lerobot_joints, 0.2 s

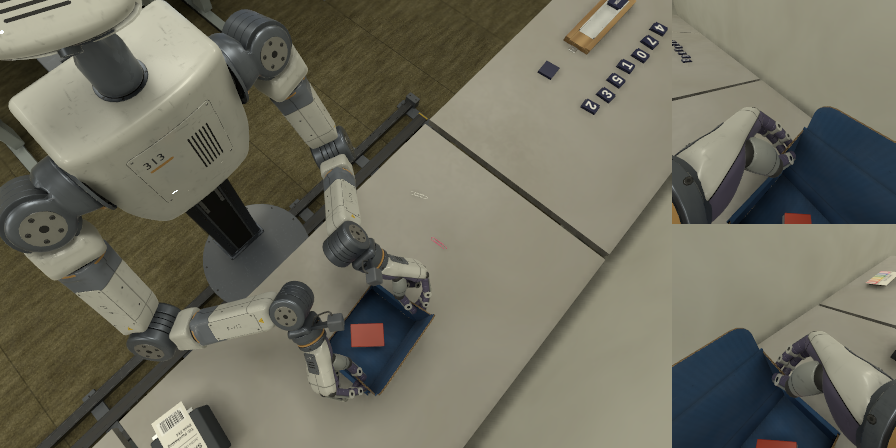R joints 26 12 -46 106 -22 -86 118, 600 -59 168, 62 37 -69, 53 -85 2, 1, tips 19 39 124, 24 57 126, 7 53 126, -10 43 56, -22 42 51. L joints 17 13 -33 113 -26 -85 111, 588 139 168, 66 -29 -69, -42 -91 -2, 1, tips 17 -36 124, 23 -55 126, 6 -50 125, -10 -43 56, -22 -42 51. Torso joints 769. Base. Camera 550 -53 1013, -24 23 -94, 72 70 -2
{"right_j1.pos": 26.2, "right_j2.pos": 12.4, "right_j3.pos": -46.1, "right_j4.pos": 106.3, "right_j5.pos": -21.9, "right_j6.pos": -86.2, "right_j7.pos": 117.5, "right_grip.pos": 1, "right_thumb_x.pos": 18.6, "right_thumb_y.pos": 38.9, "right_thumb_z.pos": 124.5, "right_index_x.pos": 24.1, "right_index_y.pos": 57.3, "right_index_z.pos": 126.0, "right_middle_x.pos": 6.5, "right_middle_y.pos": 52.6, "right_middle_z.pos": 125.6, "right_ring_x.pos": -10.4, "right_ring_y.pos": 43.2, "right_ring_z.pos": 55.6, "right_little_x.pos": -22.1, "right_little_y.pos": 42.0, "right_little_z.pos": 51.0, "left_j1.pos": 17.0, "left_j2.pos": 13.3, "left_j3.pos": -33.4, "left_j4.pos": 112.6, "left_j5.pos": -25.9, "left_j6.pos": -85.4, "left_j7.pos": 111.2, "left_grip.pos": 1, "left_thumb_x.pos": 17.3, "left_thumb_y.pos": -36.0, "left_thumb_z.pos": 123.8, "left_index_x.pos": 23.1, "left_index_y.pos": -54.8, "left_index_z.pos": 125.6, "left_middle_x.pos": 6.0, "left_middle_y.pos": -49.9, "left_middle_z.pos": 124.9, "left_ring_x.pos": -10.1, "left_ring_y.pos": -42.7, "left_ring_z.pos": 56.0, "left_little_x.pos": -21.8, "left_little_y.pos": -41.6, "left_little_z.pos": 50.9, "t1.pos": 768.9, "forward.pos": 0.0, "left.pos": 0.0, "turn_left.pos": 0.0}

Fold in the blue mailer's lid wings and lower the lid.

{"right_j1.pos": 22.5, "right_j2.pos": 13.8, "right_j3.pos": -48.2, "right_j4.pos": 108.1, "right_j5.pos": -25.4, "right_j6.pos": -83.1, "right_j7.pos": 120.3, "right_grip.pos": 0, "right_thumb_x.pos": 16.4, "right_thumb_y.pos": 47.7, "right_thumb_z.pos": 121.5, "right_index_x.pos": 22.3, "right_index_y.pos": 48.1, "right_index_z.pos": 122.9, "right_middle_x.pos": 5.9, "right_middle_y.pos": 45.3, "right_middle_z.pos": 121.9, "right_ring_x.pos": -10.2, "right_ring_y.pos": 42.8, "right_ring_z.pos": 55.8, "right_little_x.pos": -21.6, "right_little_y.pos": 41.7, "right_little_z.pos": 51.1, "left_j1.pos": 13.1, "left_j2.pos": 14.6, "left_j3.pos": -36.1, "left_j4.pos": 113.9, "left_j5.pos": -29.7, "left_j6.pos": -82.7, "left_j7.pos": 115.5, "left_grip.pos": 0, "left_thumb_x.pos": 15.9, "left_thumb_y.pos": -43.3, "left_thumb_z.pos": 121.6, "left_index_x.pos": 21.9, "left_index_y.pos": -45.8, "left_index_z.pos": 122.6, "left_middle_x.pos": 5.3, "left_middle_y.pos": -42.8, "left_middle_z.pos": 121.3, "left_ring_x.pos": -10.2, "left_ring_y.pos": -43.0, "left_ring_z.pos": 56.0, "left_little_x.pos": -21.4, "left_little_y.pos": -41.6, "left_little_z.pos": 50.7, "t1.pos": 768.4, "forward.pos": 0.1, "left.pos": 0.2, "turn_left.pos": 0.0}
